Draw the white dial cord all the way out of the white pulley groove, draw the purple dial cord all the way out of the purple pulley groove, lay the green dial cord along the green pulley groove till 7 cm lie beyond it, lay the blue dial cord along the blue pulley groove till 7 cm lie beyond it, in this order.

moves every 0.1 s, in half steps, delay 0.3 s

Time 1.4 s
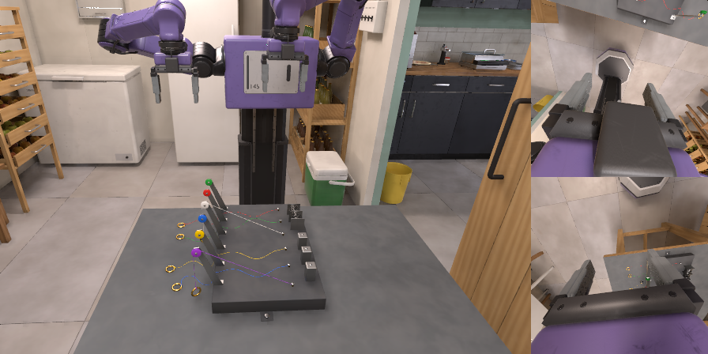C527 R441564492500600500599500510094e380525548 L516554489500600500401500490094e573482549

hold
B504500503
B515500511
B530501523
L504504489 B544501534
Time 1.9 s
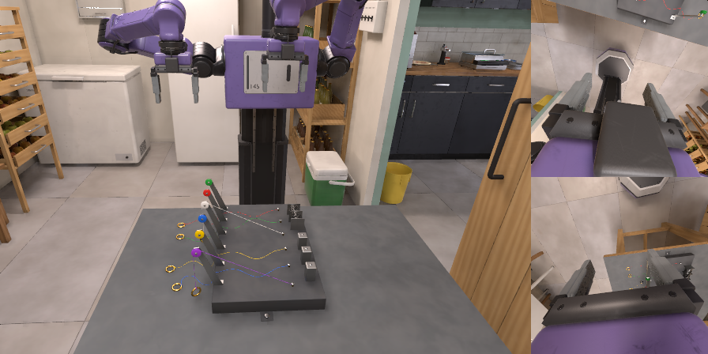C527 R441564492500600500599500511094e381525548 L516554489500600500401500489094e573482548

R506504485 B554502541
R506504488 B561502545
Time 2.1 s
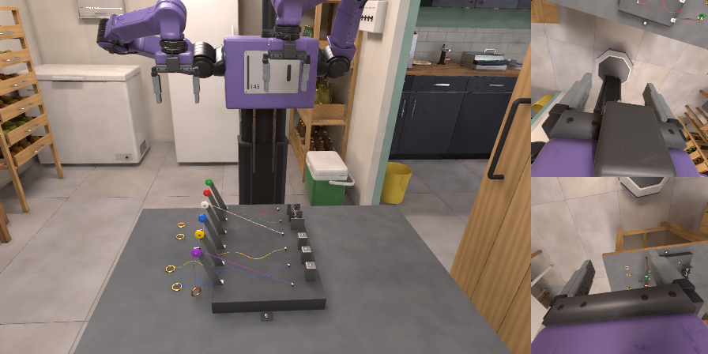C527 R444563486500600499599500513094e383525539 L519553486500600499401500487094e575482545

R505500496 B563503548
B561503546
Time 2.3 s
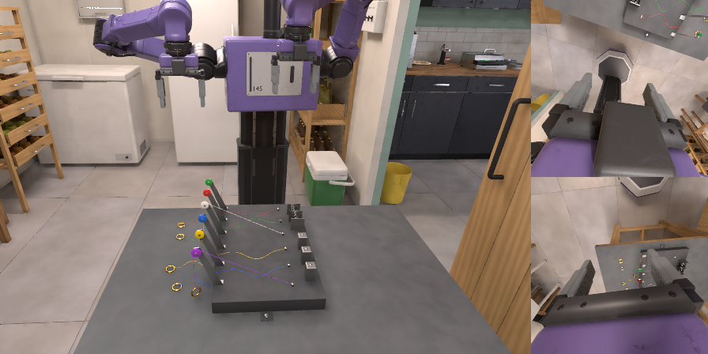C527 R454564466500600500598500521094e387525522 L529554472500600500402500479094e579482539

L502498506 B555502541
R501498504 B546501532
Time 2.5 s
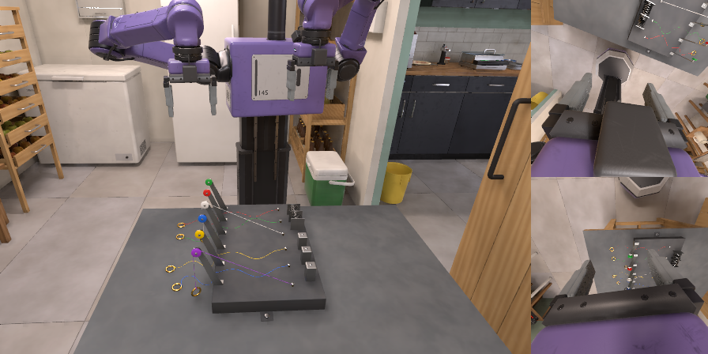C527 R465564450500600500596500527094e394525501 L540554460500600500404500473094e584482531

B532501524
L495496506 B517500514
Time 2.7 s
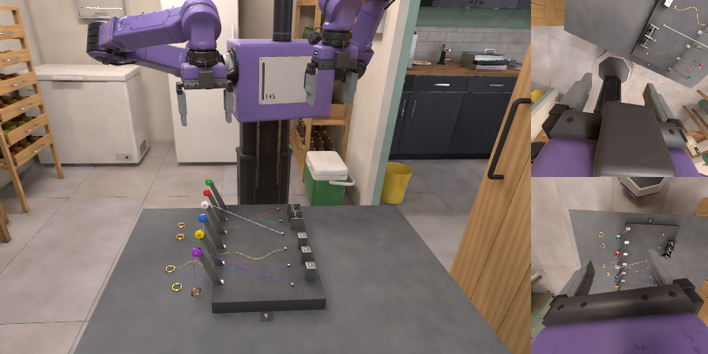C527 R475564437500600500595500532094e402525482 L549554452500600500405500467094e590482524

R493496510
hold
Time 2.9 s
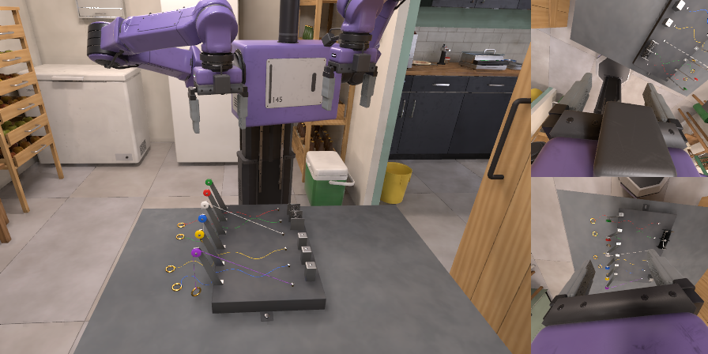C527 R481564429500600501593500536094e407525471 L555554446500600501407500464094e593482520

hold
hold
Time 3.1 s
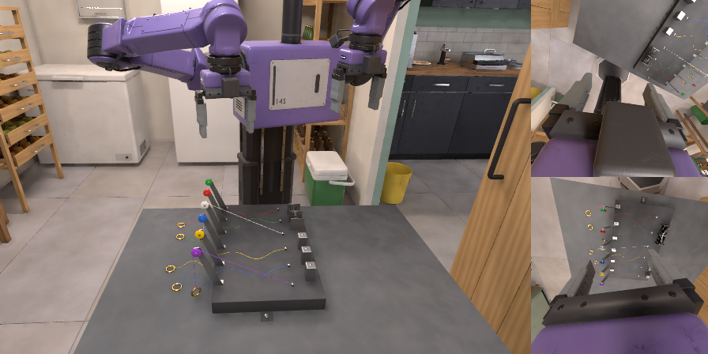C527 R482564429500600500593500536094e408525469 L555554446500600501407500464094e594482519

hold
hold
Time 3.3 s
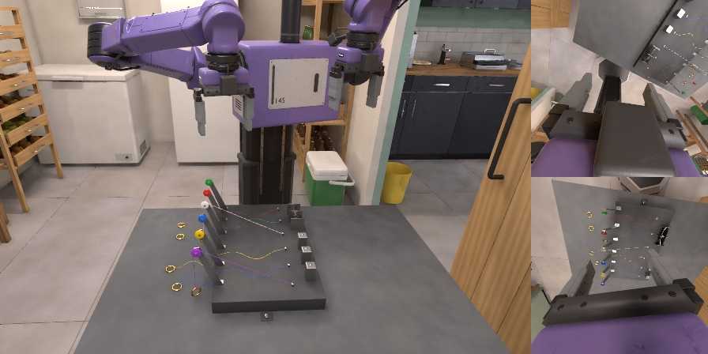C527 R480564431500600500593500536094e408525469 L554553448500600500407500464094e594482519

hold
hold
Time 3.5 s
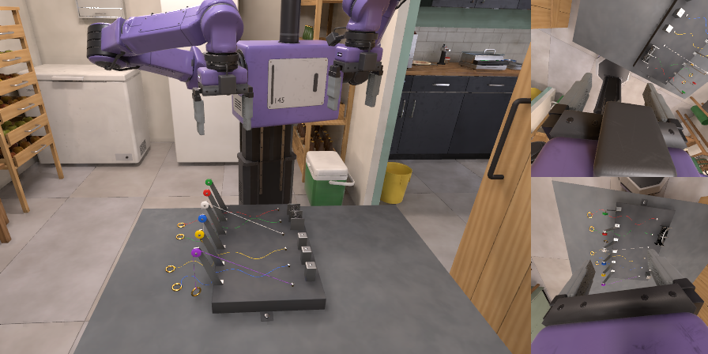C527 R481564430500600500593500536094e408525469 L554554447500600500407500464094e594482519

hold
hold
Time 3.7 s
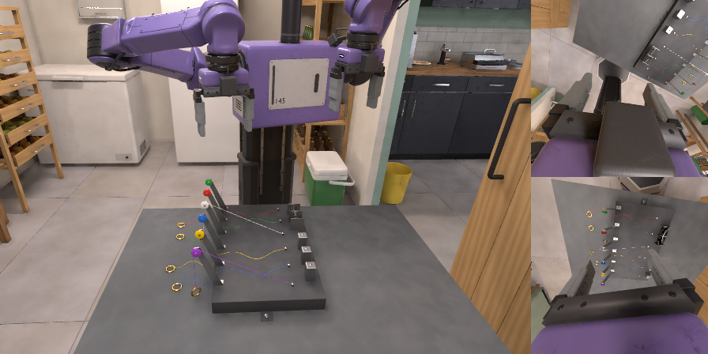C527 R481564430500600500593500536094e408525469 L554554447500600500407500464094e594482519

hold
R495508496502510496497
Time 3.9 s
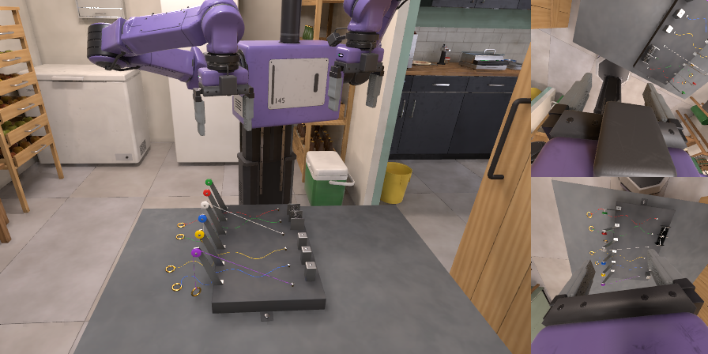C527 R480564431500600500593500536094e408525469 L554554448500600500407500464094e594482519

R484518495501522492500
R468536492504544482493
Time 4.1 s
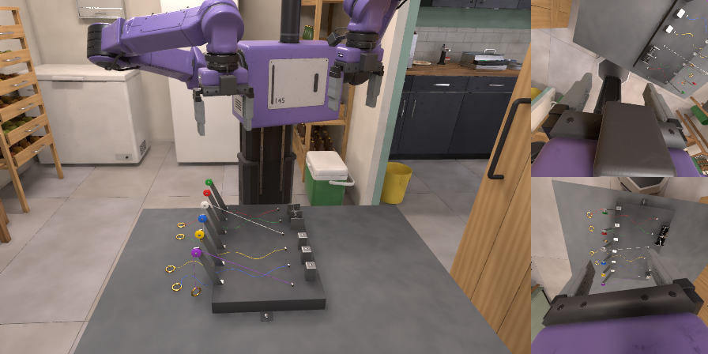C527 R481564430500600500593500536094e408525469 L554554447500600500407500464094e594482519

R456552486504560476486
R447564480511574471500
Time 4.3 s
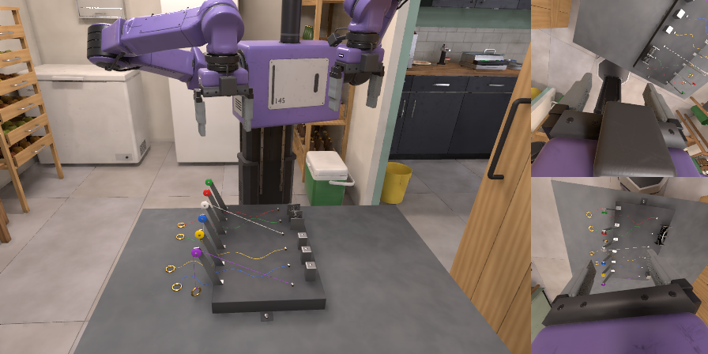C527 R480565430502600500595498530084e407527470 L554554448500600500407500464094e594482519

R443568478514580469493
R441570480517582469500
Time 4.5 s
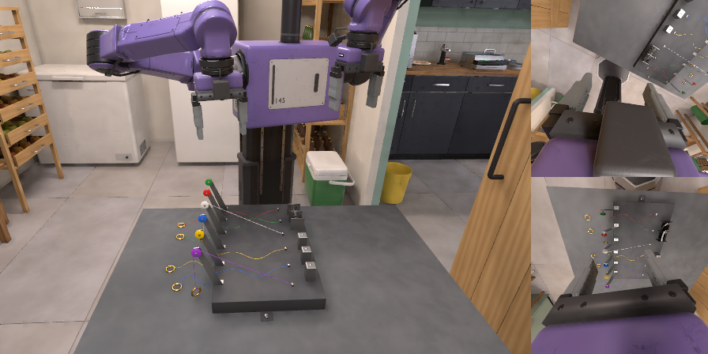C527 R476569429509600501599491514077e404533472 L554554448500600500407500464094e594482519

R443570481520582470493e479618567
R443570481525580470500e487602565
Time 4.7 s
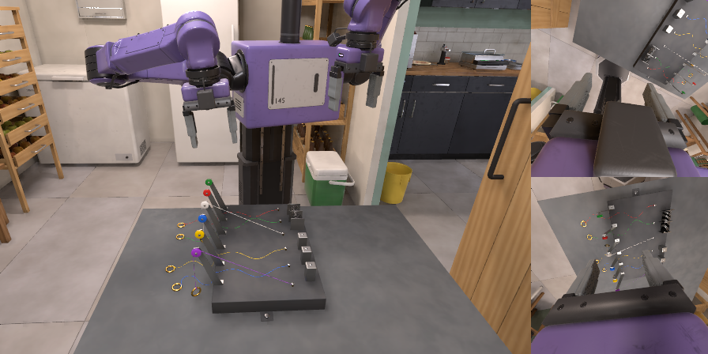C527 R473573427515599502599485499070e401542476 L554554447500600500407500464094e594482519

R444572480528580471493
R444574477531578471500
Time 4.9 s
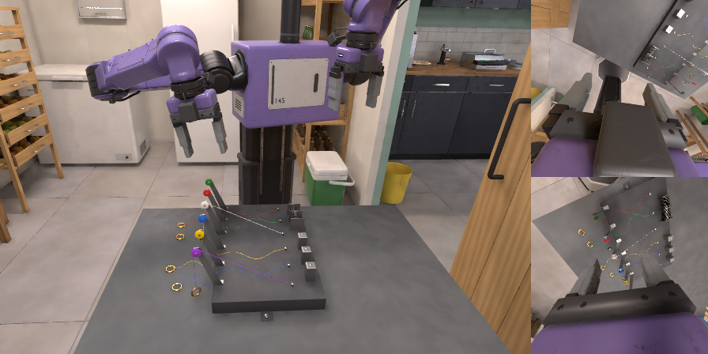C527 R469578426524597502595477477063e399552481 L554554447500600500407500464094e594482519

R450576478534578472493
R456580479538576471500
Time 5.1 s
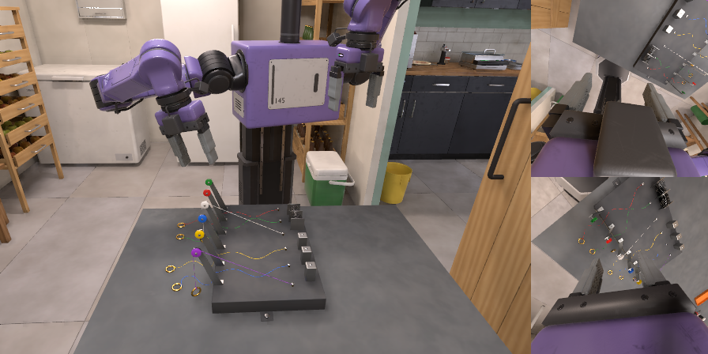C527 R464583424532595503585472456056e398559486 L554554448500600500407500464094e594482519

R461582479541574471493e505548542
R471586479544572471500e507542532
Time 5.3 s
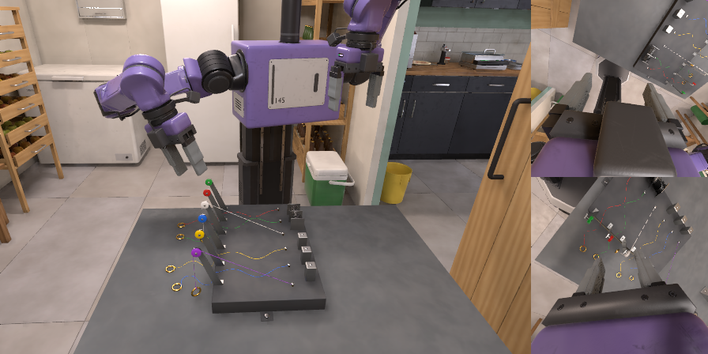C527 R460589423540591503572470438049e398565490 L554554447500600500407500464094e594482519

R481588479546572472493
R494592479548568471500
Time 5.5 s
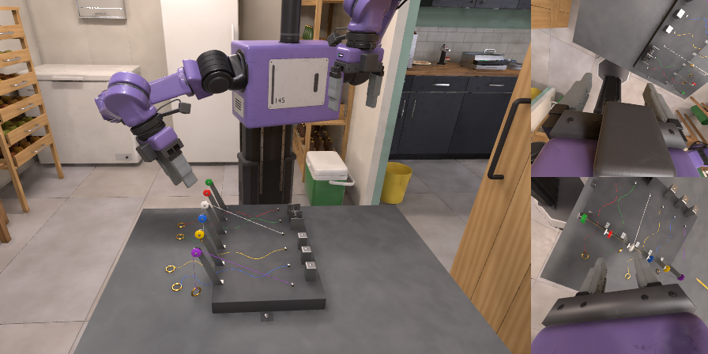C527 R457595421548588504556473422042e398568493 L554554447500600500407500464094e594482519

R505594481548564473500e508522507
R525594486538548478500e510522500
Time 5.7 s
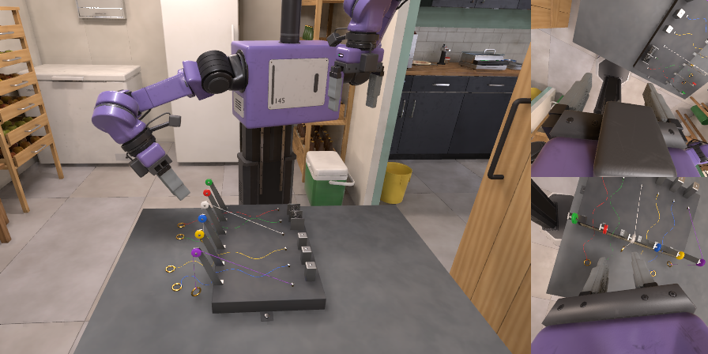C527 R455602419555583505539479410035e399571495 L554554448500600500407500464094e594482519

R542590493527532486500e512524493
R556582497514518492500
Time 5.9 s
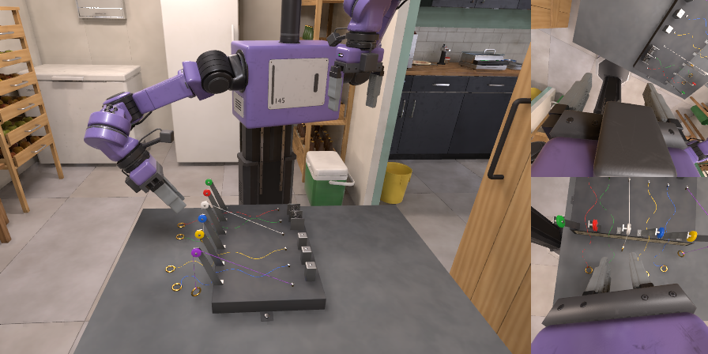C527 R455611418564577505517492402035e399572496 L554554447500600500407500464094e594482519

R561574501
R555558503
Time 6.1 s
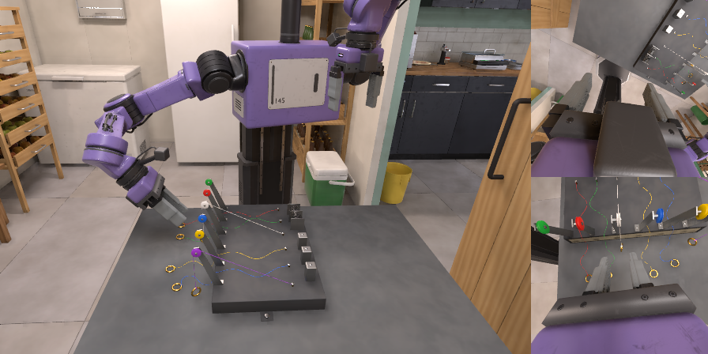C527 R458616417567574505510498401035e400574496 L554554447500600500407500464094e594482519

R544544504
R530528502
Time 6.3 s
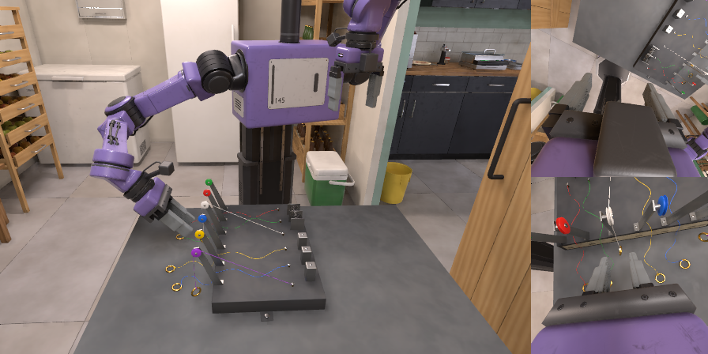C527 R462622417568573505506501400035e401576495 L554554447500600500407500464094e594482519

R517516502
hold
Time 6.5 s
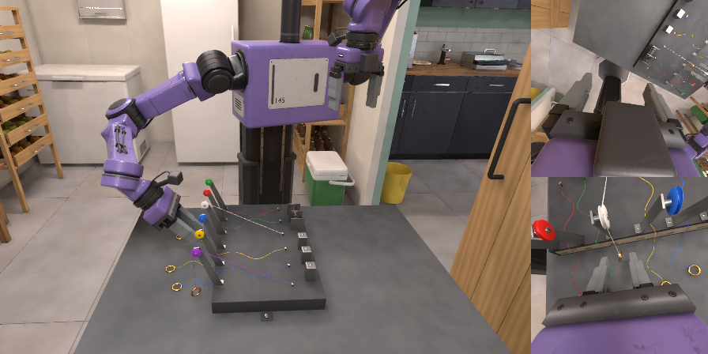C527 R466626417568573505506501400035e402577494 L554554447500600500407500464094e594482519

hold
hold
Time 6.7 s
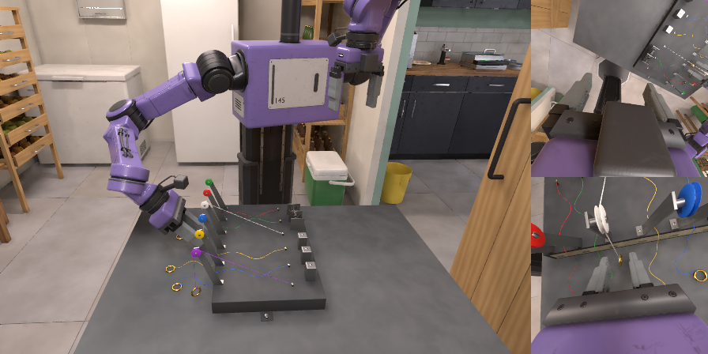C527 R467628417568573504506500400035e402577493 L554554447500600500407500464094e594482519

hold
R500500500500500500465
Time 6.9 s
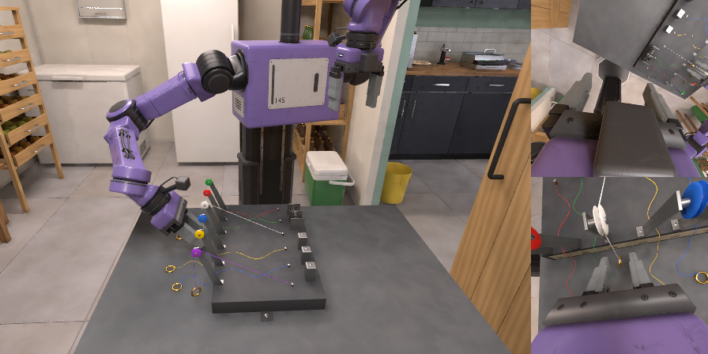C527 R468628417568573504506500400035e402577493 L554554447500600500407500464094e594482519

hold
hold
hold
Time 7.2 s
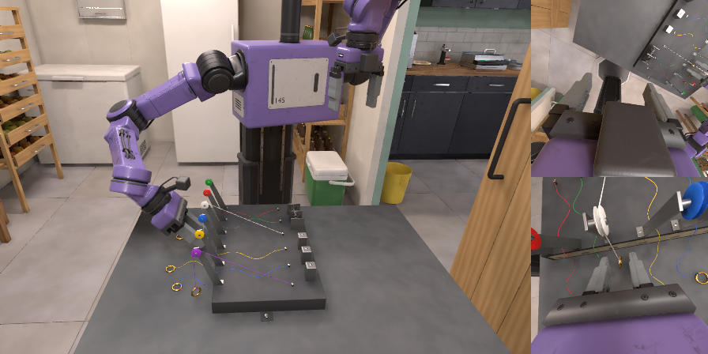C527 R468628417568573504506500400015e402577493 L554554447500600500407500464094e594482519

R494496499e501504502
R483488498e499502506
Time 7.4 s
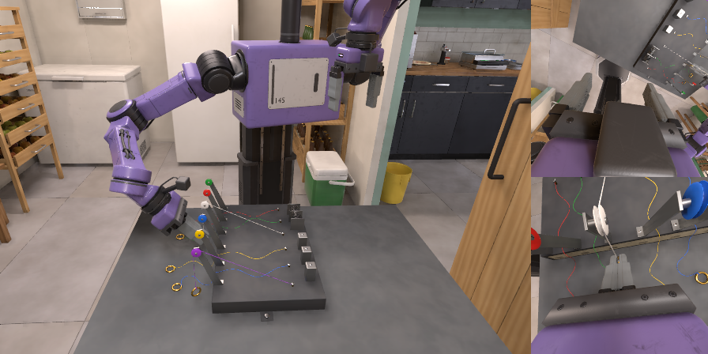C527 R468628417568573504506500400003e402577493 L554554447500600500407500464094e594482519

R462472497e495494509
R435450494498500501500e488482514
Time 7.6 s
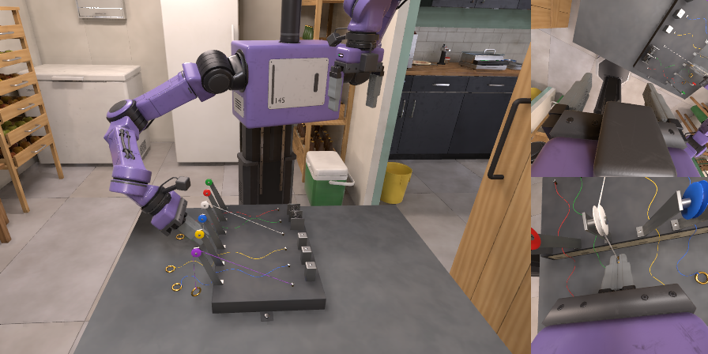C527 R468628417568573504506500400003e402577493 L554554447500600500407500464094e594482519

R420424494498500504500e482470516
R420398494493500508500e482468516
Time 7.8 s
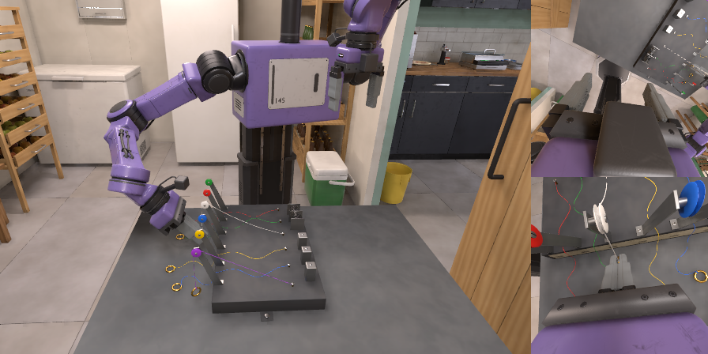C527 R465626417568573504506500400003e402577494 L554554447500600500407500464094e594482519

R435376494493500510500e483464511
R459362496490498513500e484464505
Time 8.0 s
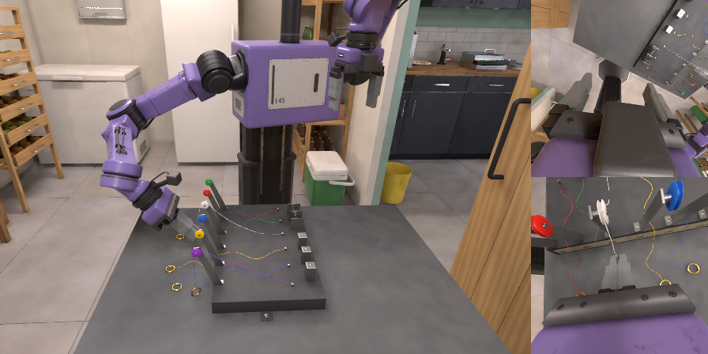C527 R460622416568573503505499400003e401576496 L554554447500600500407500464094e594482519

R483356498491498512500e485460494
R506356501492498509500e488458484
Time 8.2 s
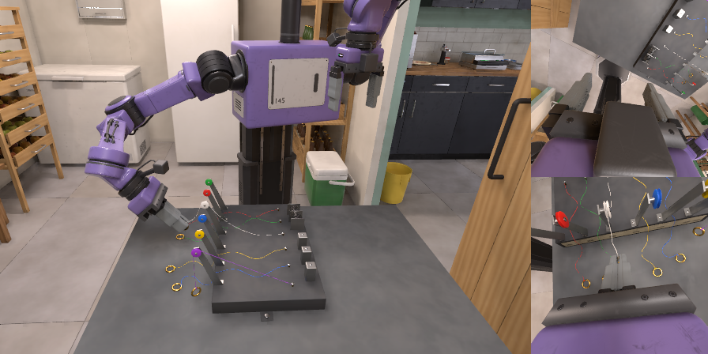C527 R454614416566575502505497400003e400574497 L554554447500600500407500464094e594482519

R518372501e491462479
R521400501
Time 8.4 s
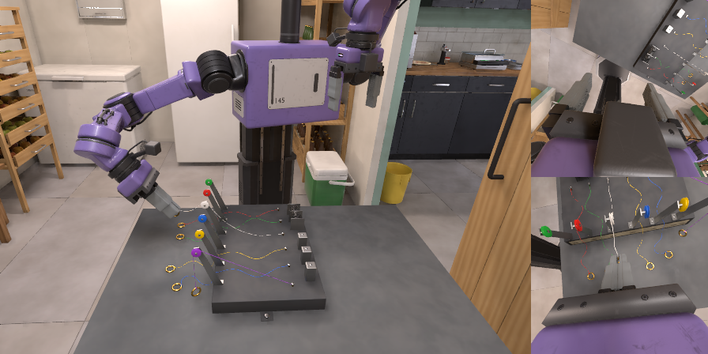C527 R452603416564577500506495400003e399571497 L554554448500600500407500464094e594482519

R518434501
R511464501
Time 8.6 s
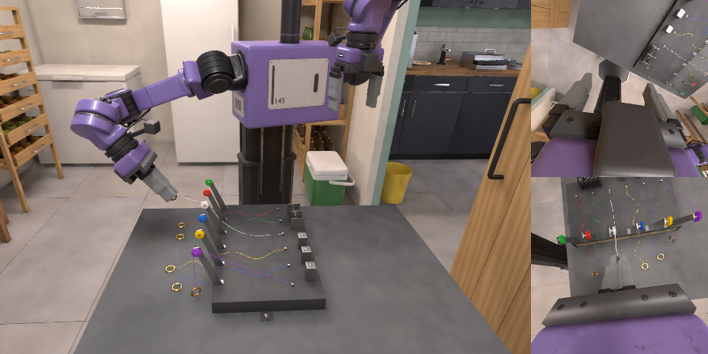C527 R453591416562579498506493400003e398568496 L554554447500600500407500464094e594482519

hold
hold
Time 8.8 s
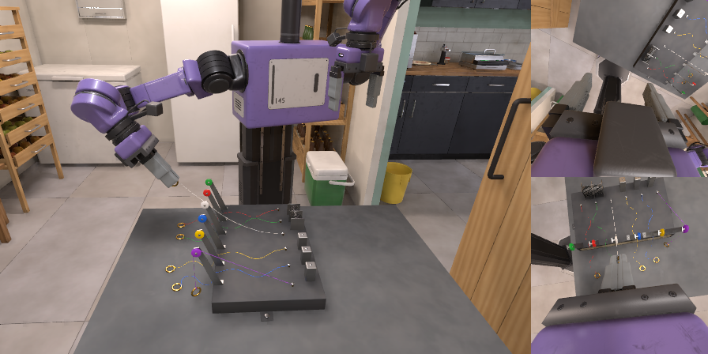C527 R454586416562579498506493400003e398566494 L554554448500600500407500464094e594482519

hold
hold
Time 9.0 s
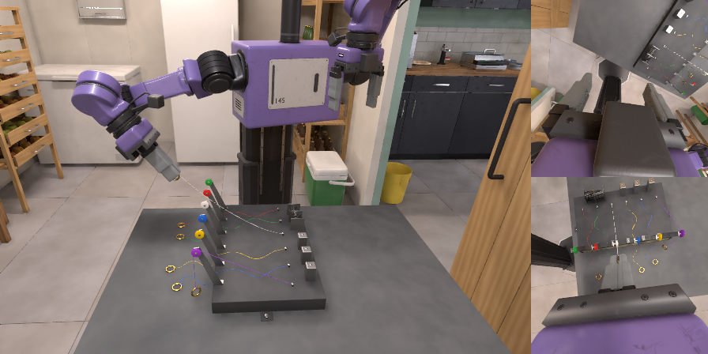C527 R455585416562579498506493400003e397565494 L554554447500600500407500464094e594482519

hold
hold
R500498500
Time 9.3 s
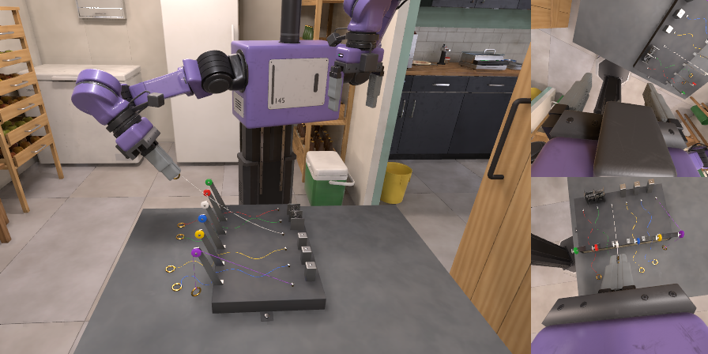C527 R455584416562579498506493400003e397565494 L554554447500600500407500464094e594482519

R500500497
R498504484501500502500
R497516470501500504500
R488550459497502512500
R480586457494504522500
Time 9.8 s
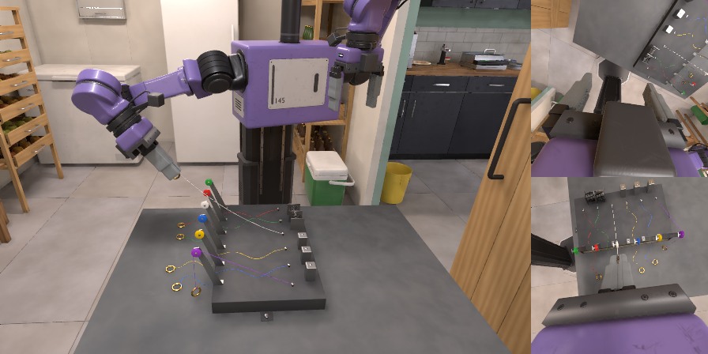C527 R455584416562579498506493400003e397565493 L554554447500600500407500464094e594482519

R470622468490504533500e502504496
R467642480489506541500e502512503
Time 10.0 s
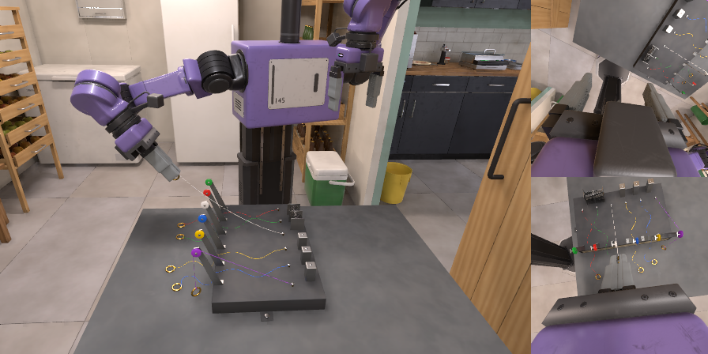C527 R455585413561579499507494400003e397563491 L554554448500600500407500464094e594482519

R468654492489506544500e502516509
R473654498489504544500e502514509
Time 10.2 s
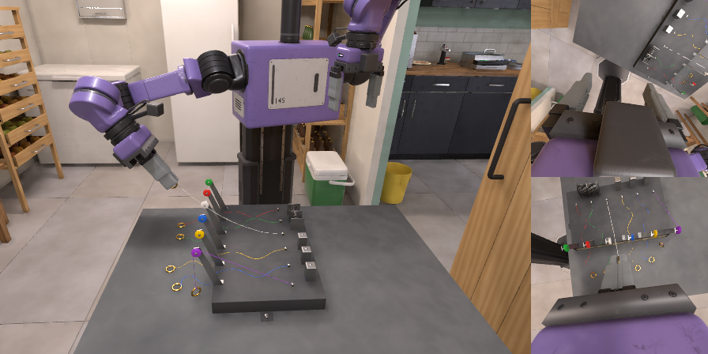C527 R453592410557582497506493400003e397562490 L554554447500600500407500464094e594482519

R481644502490504536500
R488624504491502527500
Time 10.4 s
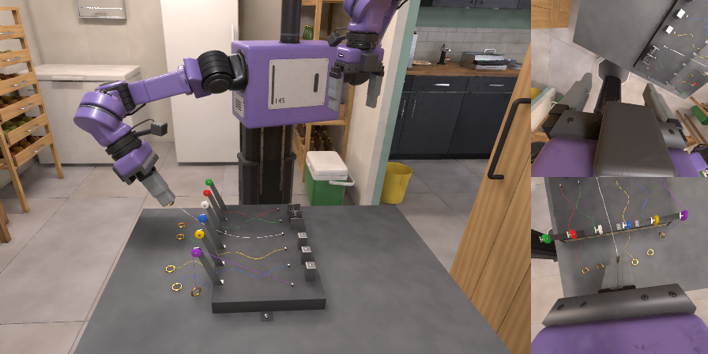C527 R450606408545589494505491401003e398563491 L554554447500600500407500464094e594482519

R492596503493502518500
R495570504496500511521
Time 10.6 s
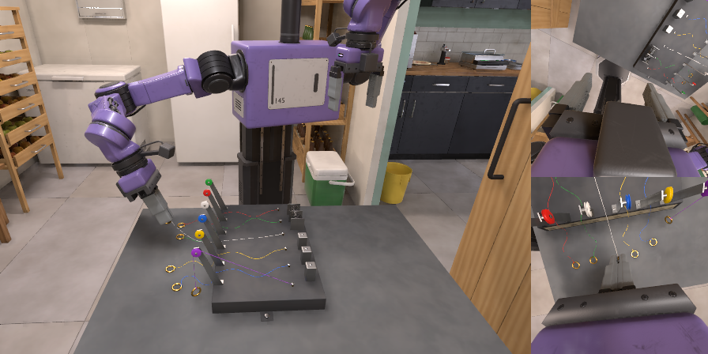C527 R448617408535593492506489401003e398564491 L554554447500600500407500464094e594482519

hold
hold
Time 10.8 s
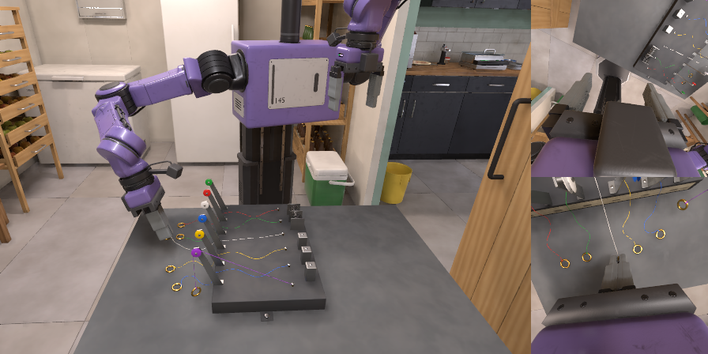C527 R448626408530595490506487401003e398564491 L554554447500600500407500464094e594482519

R500508500
hold
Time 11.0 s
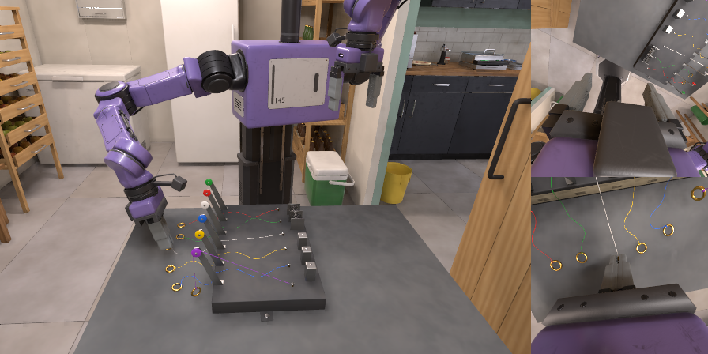C527 R447629409528595489506487401024e398563490 L554554447500600500407500464094e594482519

hold
hold
